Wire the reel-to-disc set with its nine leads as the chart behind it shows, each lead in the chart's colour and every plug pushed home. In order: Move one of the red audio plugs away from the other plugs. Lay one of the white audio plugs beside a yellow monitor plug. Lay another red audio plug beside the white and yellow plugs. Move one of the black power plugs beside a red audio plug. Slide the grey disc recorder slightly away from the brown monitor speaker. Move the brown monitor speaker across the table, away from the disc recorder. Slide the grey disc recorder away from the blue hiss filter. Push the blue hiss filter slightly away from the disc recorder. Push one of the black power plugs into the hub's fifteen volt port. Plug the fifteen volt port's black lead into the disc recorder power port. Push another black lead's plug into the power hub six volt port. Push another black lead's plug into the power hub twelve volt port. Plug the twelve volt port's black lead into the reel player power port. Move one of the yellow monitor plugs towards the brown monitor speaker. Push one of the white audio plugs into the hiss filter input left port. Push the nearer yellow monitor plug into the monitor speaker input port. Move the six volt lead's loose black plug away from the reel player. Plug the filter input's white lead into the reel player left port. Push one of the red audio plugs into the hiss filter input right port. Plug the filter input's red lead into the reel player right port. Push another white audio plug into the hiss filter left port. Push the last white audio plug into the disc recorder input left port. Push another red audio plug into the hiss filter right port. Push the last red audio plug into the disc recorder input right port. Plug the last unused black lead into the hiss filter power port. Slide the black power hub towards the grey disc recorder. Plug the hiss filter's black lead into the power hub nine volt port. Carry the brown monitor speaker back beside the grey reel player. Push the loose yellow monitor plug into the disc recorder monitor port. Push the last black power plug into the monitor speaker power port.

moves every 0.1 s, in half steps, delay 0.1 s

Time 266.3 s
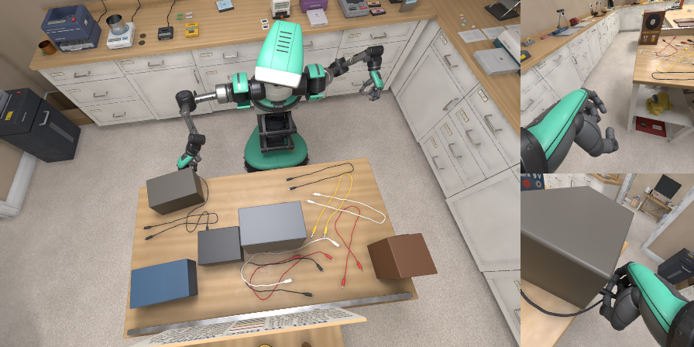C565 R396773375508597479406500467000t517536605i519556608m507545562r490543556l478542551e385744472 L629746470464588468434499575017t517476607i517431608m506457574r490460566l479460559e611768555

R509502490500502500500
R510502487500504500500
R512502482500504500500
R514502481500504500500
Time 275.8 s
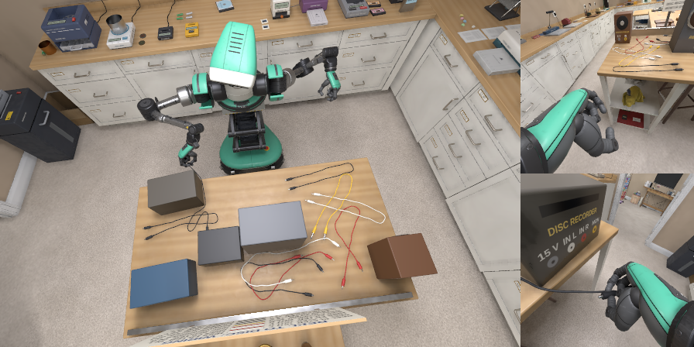C565 R391781392513593467405502468000t508538604i520555608m507545562r490543556l478542551e336742458 L574746472463588468434499575017t517476607i517431608m506457574r490460566l479460559e555768557

R530500500 B498485500
R528498499 B498486500
R525500498 B498487500
R526498500 B498487500
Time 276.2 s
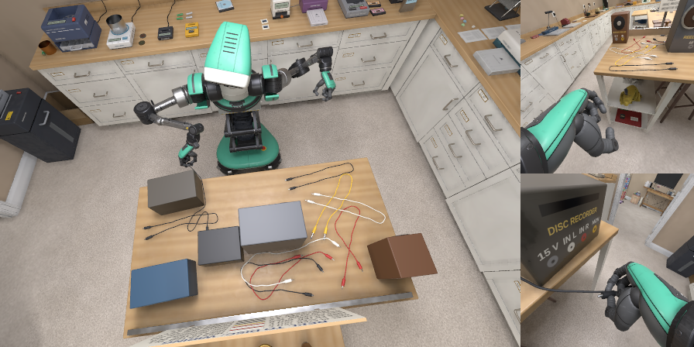C565 R391781392513593467405502468000t509537604i520555608m507545562r490543556l478542551e333742453 L568746472464588468434499575017t517476607i517431608m506457574r490460566l479460559e549768558

R526498500 B498488501
R524498500 B498489500
R522500499 B499489500
R520500500 B499490500
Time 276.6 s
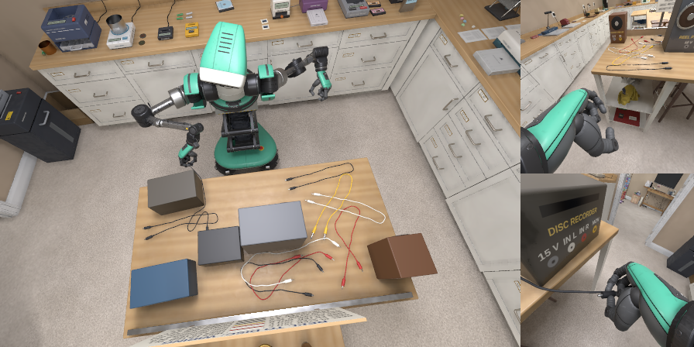C565 R391781392513593467405502468000t509537604i520555608m507545562r490543556l478542551e331742448 L563746473464588468434499575017t517476607i517431608m506457574r490460566l479460559e544768558

R517500499t513521486i504480484e512494484 B499491500
R517500499e511492486 B498492500
R518498501 B499492500
R513498501 B499493500
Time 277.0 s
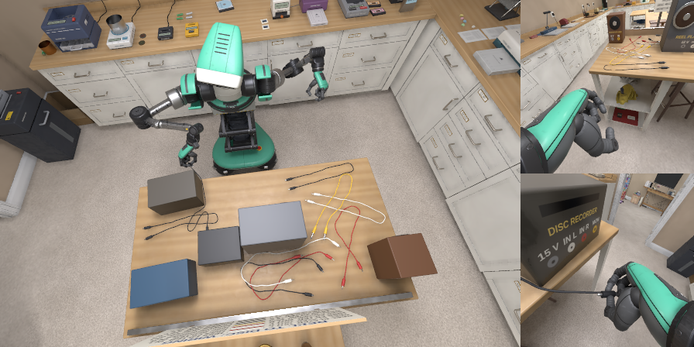C565 R391781392513593467405502468000t511537605i519555608m507545562r490543556l478542551e330741444 L559746473463588468434499575017t517476607i517431608m506457574r490460566l479460559e540768558

R511500500 B499494500
R508500499 B499495500
R509498500 B500496500
R507500501 B500497500
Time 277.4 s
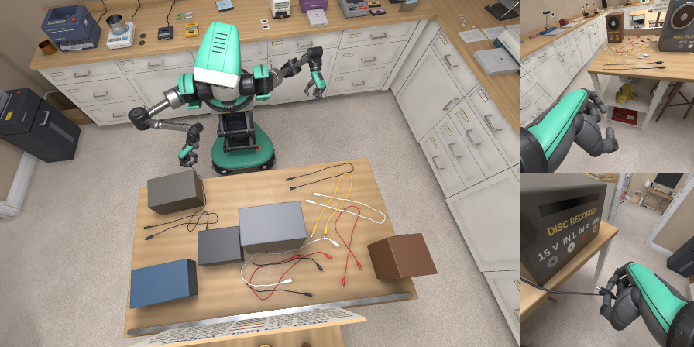C565 R391781392513593467405502468000t517536605i519556608m507545562r490543556l478542551e329741442 L556746473464588468434499575017t517476607i517431608m506457574r490460566l479460559e537768558

R504500500
B499499500
R503498501
hold
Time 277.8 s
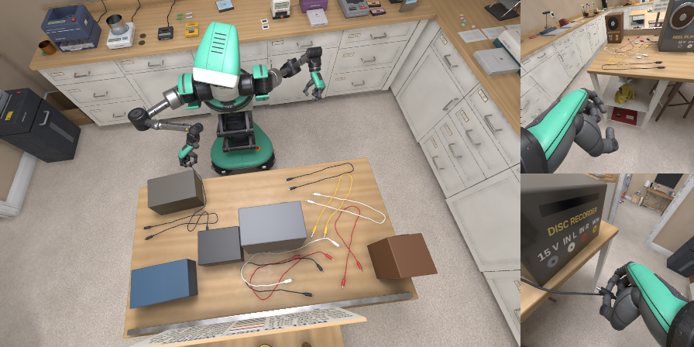C565 R391781392513593467405502468000t517536605i519556608m507545562r490543556l478542551e329741442 L556746473464588468434499575017t517476607i517431608m506457574r490460566l479460559e537768558

hold
R499500498
hold
Rt504522485i505478482
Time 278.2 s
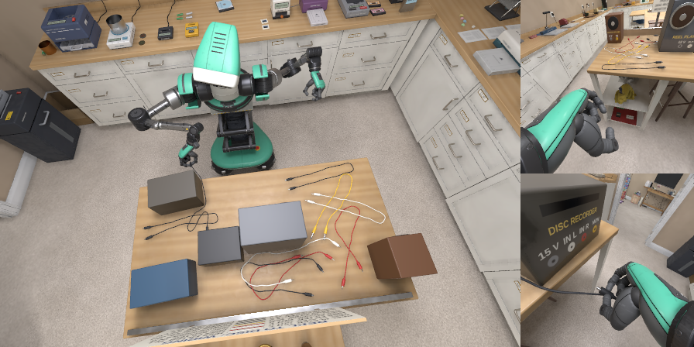C565 R391781393513593467405502468000t517536605i519556608m507545562r490543556l478542551e329741442 L555746473464588468434499575017t517476607i517431608m506457574r490460566l479460559e536768558

hold
hold
R500492500
R502482499
R508468492498504501500e511476491
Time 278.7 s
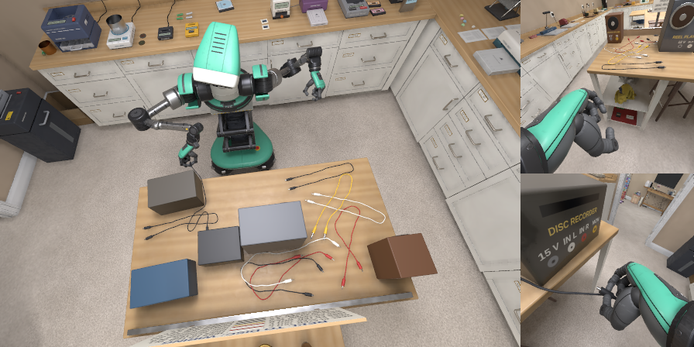C565 R391780392513593467405502468000t517536605i519556608m507545562r490543556l478542551e329740442 L555746473464588468434499575017t517476607i517431608m506457574r490460566l479460559e537768558

R514462481496508500500e521462484
R523466464493512499500e534458474
R527478453494514501500e542470466
R523488457494510501500t503522485e536480473
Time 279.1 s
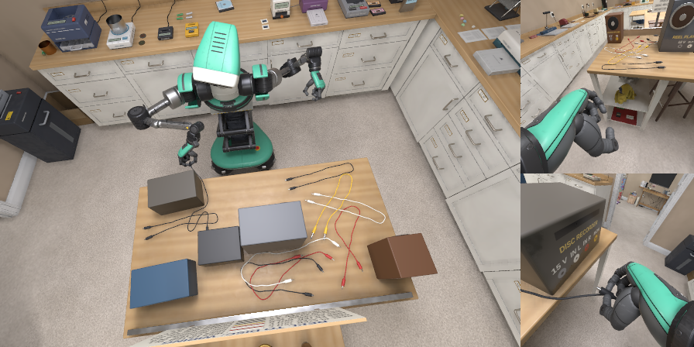C565 R394774388511592463404501473000t517536605i519556608m507545562r490543556l478542551e333734439 L555746473464588468434499575017t517476607i517431608m506457574r490460566l479460559e536768558

R513494470e520486487
R503498488e509492496
Re504496498
hold
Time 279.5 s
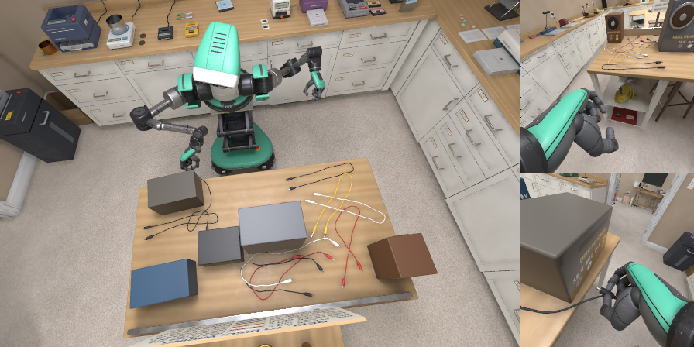C565 R397773381509591461403500477000t516536605i519556608m507545562r490543556l478542551e339731435 L555746473464588468434499575017t517476607i517431608m506457574r490460566l479460559e536768558

R500500500
hold
hold
R513498501500498500500e509486496
R530498504500494500500e521470493
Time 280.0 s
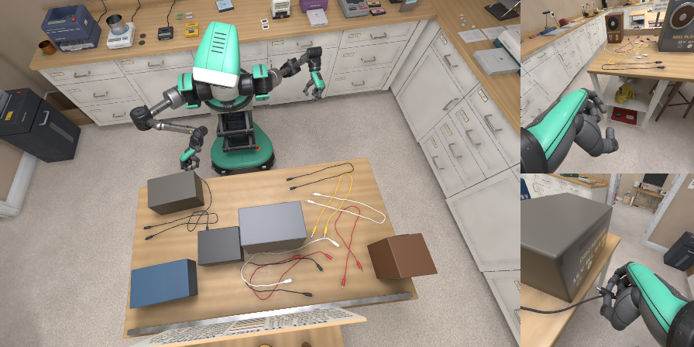C565 R398773381510591460403500476000t516536605i519556608m507545562r490543556l478542551e339730435 L555746473464588468434499575017t517476607i517431608m506457574r490460566l479460559e536768558

R555496506498490501500t503521486e533462486
R571494508497484499500e546464480
R580498509500482500500e552478475
R586494506499480498500e554486474
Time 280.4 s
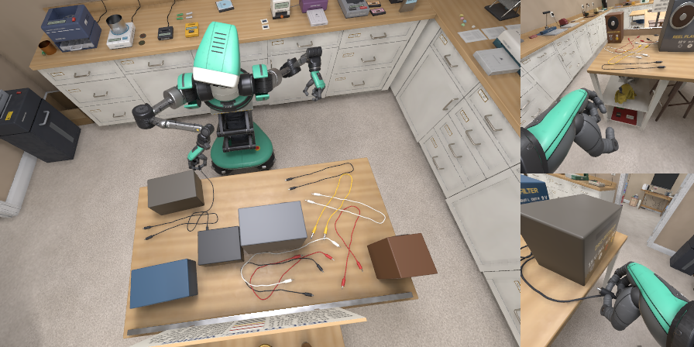C565 R412772383514591461406500467000t516536605i519556608m507545562r490543556l478542551e348723431 L556746473464588468434499575017t517476607i517431608m506457574r490460566l479460559e536768558

R582498497499480498500e553494477
R576500484499478498500e546498480
R566500462497476499500e541498484
R558502444497476497500
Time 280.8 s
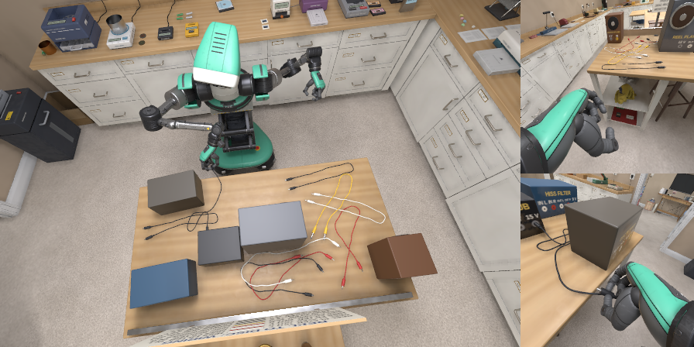C565 R426772381519591463411500455000t515536605i519556608m507545562r490543556l478542551e356722427 L556746473464588468434499575017t517476607i517431608m506457574r490460566l479460559e537768558

R554504433498476496500
R551506432498474496500
R550506430497474497500
R550504430497474497500
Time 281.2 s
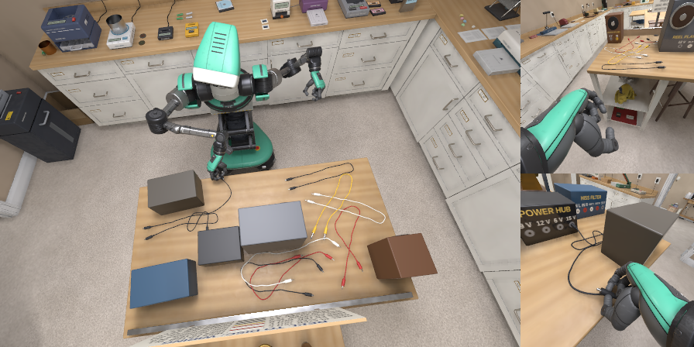C565 R438773368527590466420501440000t515536605i519556608m507545562r490543556l478542551e364724424 L555746473464588468434499575017t517476607i517431608m506457574r490460566l479460559e537768558

R549508433498476496500
R543512440497480497500
R535518454497488499500
R526522469497494499500
